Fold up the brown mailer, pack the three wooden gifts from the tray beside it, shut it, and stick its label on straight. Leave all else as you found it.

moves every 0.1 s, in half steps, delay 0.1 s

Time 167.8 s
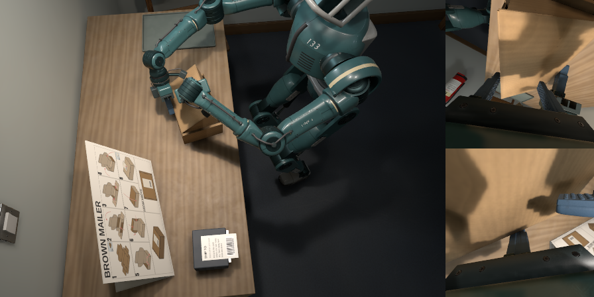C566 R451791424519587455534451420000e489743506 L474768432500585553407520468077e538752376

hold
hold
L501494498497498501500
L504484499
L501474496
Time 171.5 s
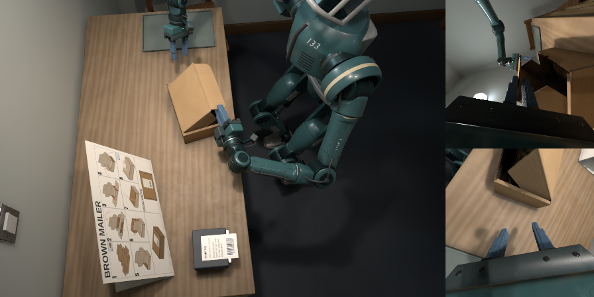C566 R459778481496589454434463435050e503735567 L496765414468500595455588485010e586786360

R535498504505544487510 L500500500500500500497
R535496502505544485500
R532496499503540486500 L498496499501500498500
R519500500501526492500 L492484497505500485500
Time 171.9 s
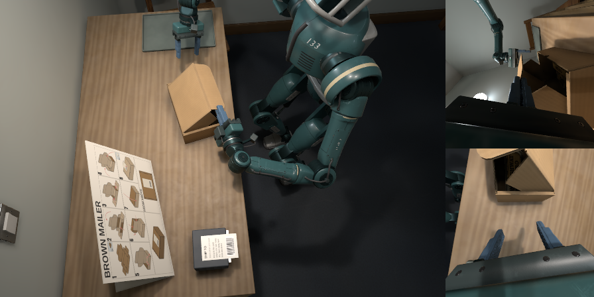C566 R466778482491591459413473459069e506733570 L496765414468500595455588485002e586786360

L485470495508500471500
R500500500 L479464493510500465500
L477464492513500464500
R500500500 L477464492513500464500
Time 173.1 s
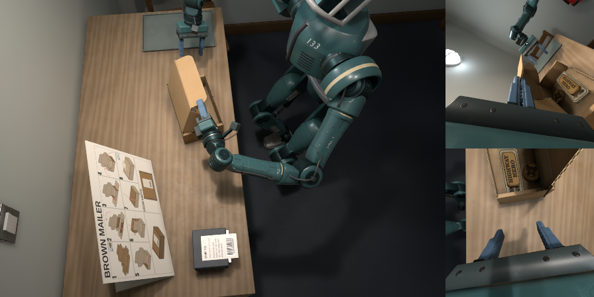C566 R469778482489591461408476470069e506732571 L479747409468501595527596508002e568771355

L461482486515498465500
L459484485515498465500
L459486485515500465500
L458488487515500465500
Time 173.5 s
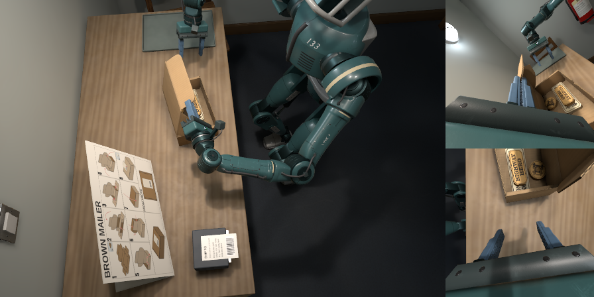C566 R469778482489591461408476470069e506732571 L471743406467500595552584517002e561765357

L460490488512500468500
L476494491507498479500
hold
hold
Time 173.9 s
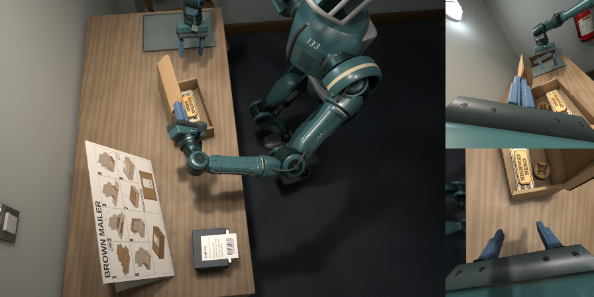C566 R469778482489591461408476470069e506732571 L463741403468501595569568523002e554759359

hold
R494500457
R490502416500502500500
R491504397
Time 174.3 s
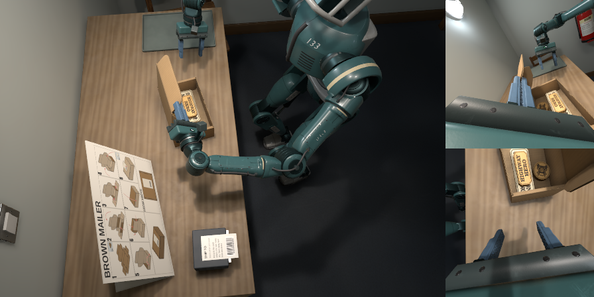C566 R468778479489591461408476470069e504732568 L463741403467501594569568524002e554759359

R494504400500502500500
R497502403500502500500 L500498500502502501500
R499502402500502500500e466494413 L500498500
R504504400498502499500e471494409 L500498500502500501500
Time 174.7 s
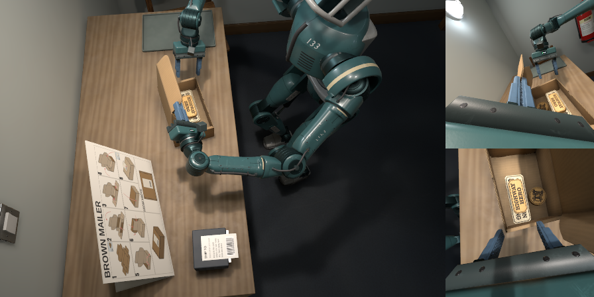C566 R466779456489592462407476471069e493733549 L463741403468500595569568523002e554759360

R506506400498502499500e478496409
R509510405501502498500
R512516409502500494500
R511536429502500488500
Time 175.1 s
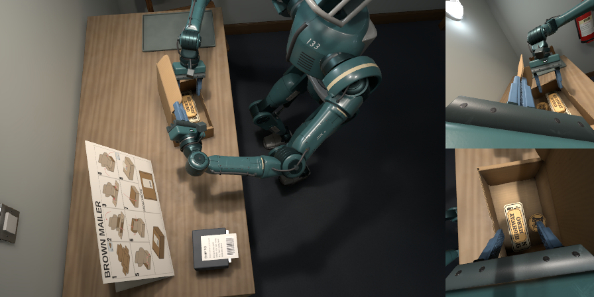C566 R467780435489592462407477472069e488732528 L463741403468500595569568523002e554759360

R509550452503500486500
R504556476503500486500
R502548494503500486500
R499528502
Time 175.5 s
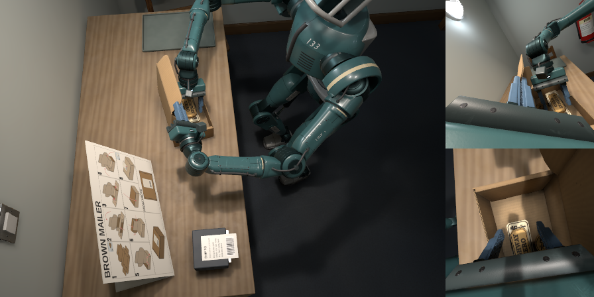C566 R469790423498593465405487472069e488738515 L463741403468500595569568524002e554759360

hold
hold
hold
R500500500
R502510501501500498500
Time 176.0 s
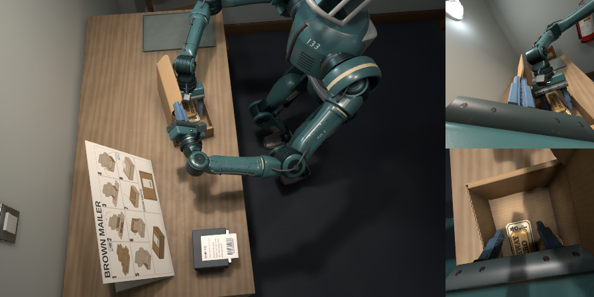C566 R468793423501594465405491472069e488740514 L463741403468500595569568524002e554759360

R506528502503500492500
R506538502503500491500
R502536501503500492500
R500524500
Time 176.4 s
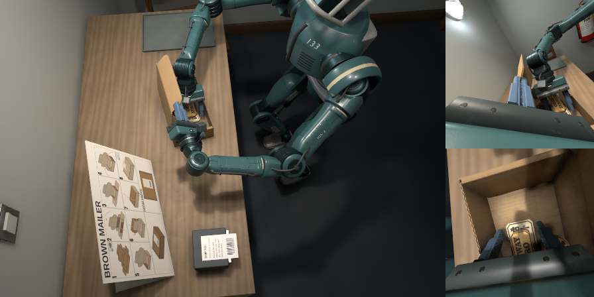C566 R469798424505594467404495472069e488743513 L463741403468500595569568524002e554759360

hold
R500500500
R500500500500500500492
hold
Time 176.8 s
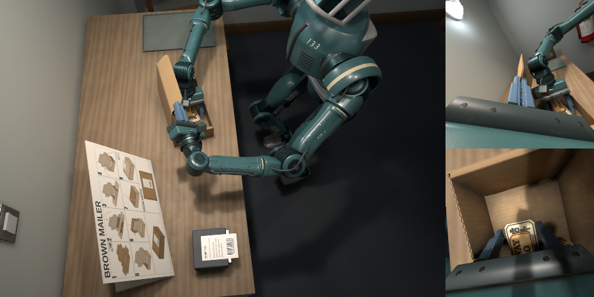C566 R469801423507594467404497471068e489745512 L463741403468500595569568524002e554759360

R500500500500500500494
hold
R500500500500500500492
hold
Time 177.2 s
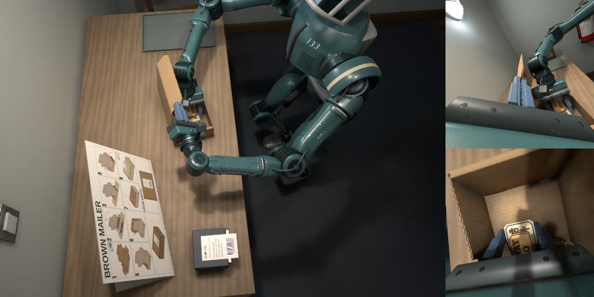C566 R469801423507594467404497471058e489745512 L463741403468500595569568524002e554759360

hold
hold
R503500491e500492489
R507500479
R509500476
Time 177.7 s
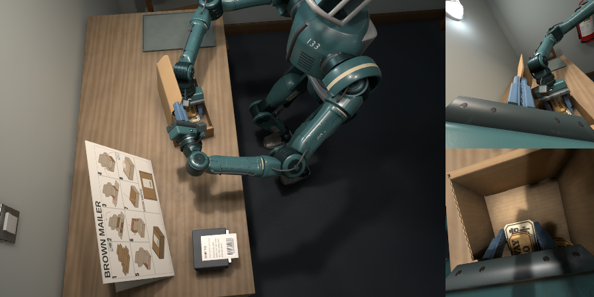C566 R469801423507594467404497471057e489744511 L463741403468500595569568523002e554759360

R509500476
R506500477
R508500477
R505500487
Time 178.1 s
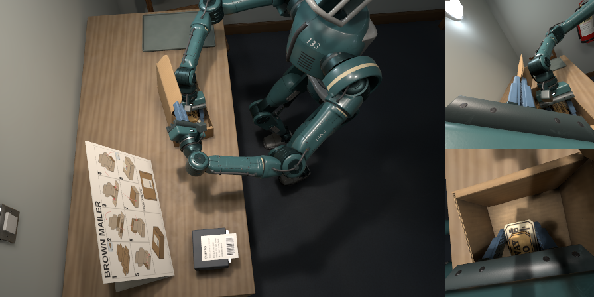C566 R471801417507594467404497471057e490744506 L463741403468500595569568524002e554759360

R502500494500500500512
R500500500
hold
hold
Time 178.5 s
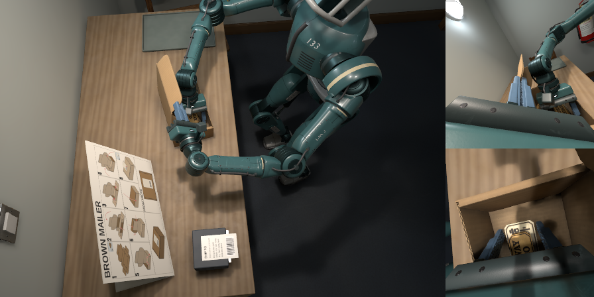C566 R472801415507594467404497471069e490744505 L463741403468500595569568524002e554759360

R499492502
R499454504497500509500
R496412511493500519500
R493402536494500523500e487440559
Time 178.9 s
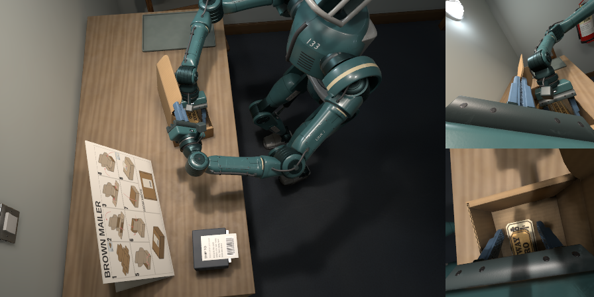C566 R471795416502594465405492471069e489742506 L463741403468500595569568524002e554759360

R491414560497496526497
R491442571504486529500
R493466572511474529497
R495480562511466527500
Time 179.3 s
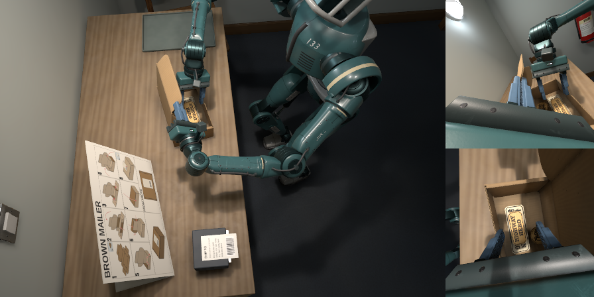C566 R470779429485592465411472464063e487730521 L463741403468500595569568523002e554759360

R498488552512464526496
R498492546510462525500
R498492542508460524497
R498494540509460522500e508488541
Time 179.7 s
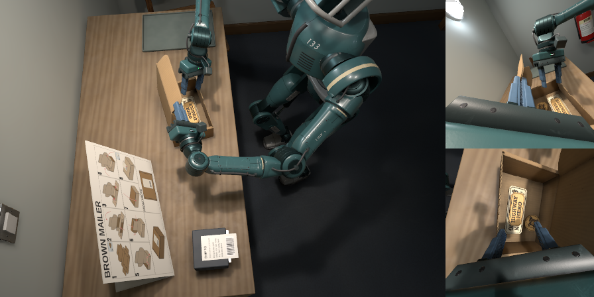C566 R469775442476591466435459436056e489727534 L463741403468500595569568524002e554759360

R499494538511460523497e509488539
R498494535509460522500e511490540
R498494535509460522497
R497490533506462524500
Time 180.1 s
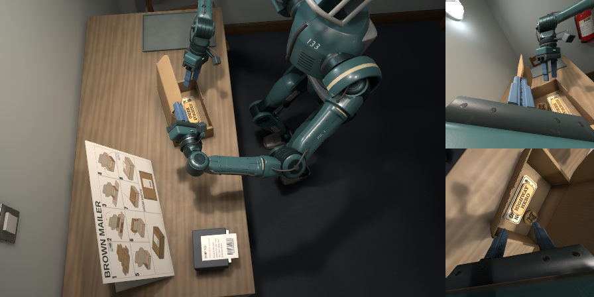C566 R469775449472589465461456419050e490725541 L463741403468500595569568524002e554759360

R493488531506462525500
R492486529505462527500
R490484528507462528496
R491482524508464526500
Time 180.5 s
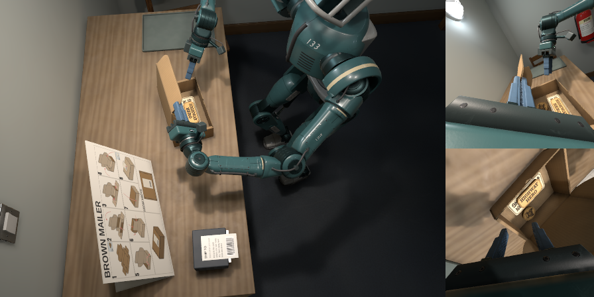C566 R468772456466585460495456410047e494725551 L463741403468500595569568524002e554759360

R490482522508464526500
R490480522507462528500
R491480520507462528500
R489480519508464526500e519492530
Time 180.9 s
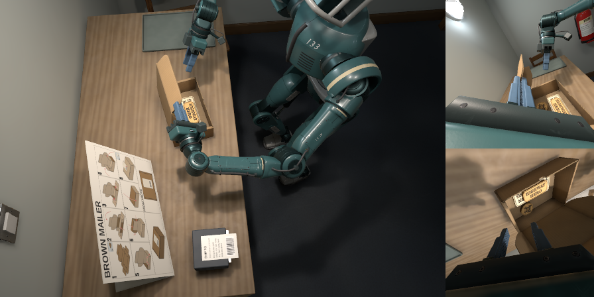C566 R466768461462580454530463412046e498725558 L463741403468500595569568524002e554759360

R488480517509462527496
R488482517509462527500
R486482516509464527500
R484480515509464527500
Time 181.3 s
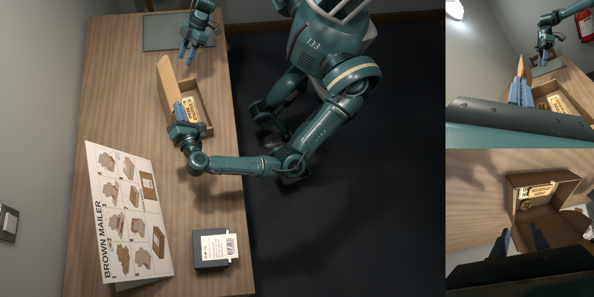C566 R463763464460575448560478423042e502724565 L463741403468500595569568524002e554759360

R483480513509464527500
R479480511509462527500
R469480508509464527500
R448484496507470522500
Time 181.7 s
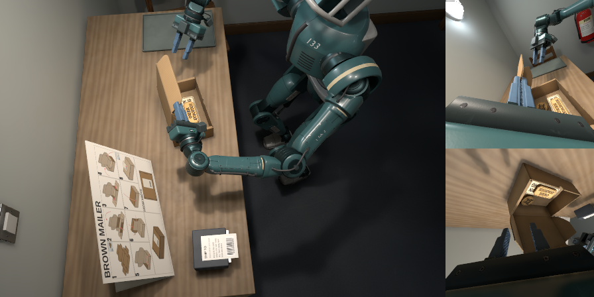C566 R459759467461572442582497442042e505725569 L463741403468500595569568524002e554759360

R436488483505478517500
R457494484
R485498495501498503500
hold
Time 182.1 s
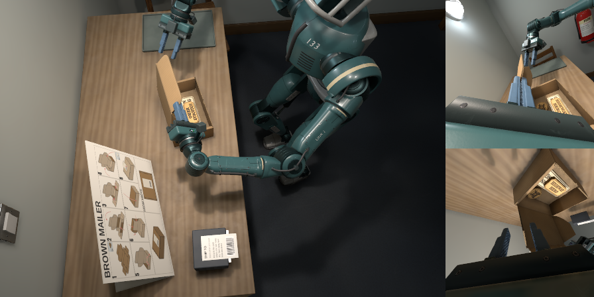C566 R449757465463570439588507454042e502725565 L463741403468500595569568524002e554759360

hold
R497514490499504504495e498494495 L500506500
R492528480498506506492 L500510500
R492534476497504503492 L500508500
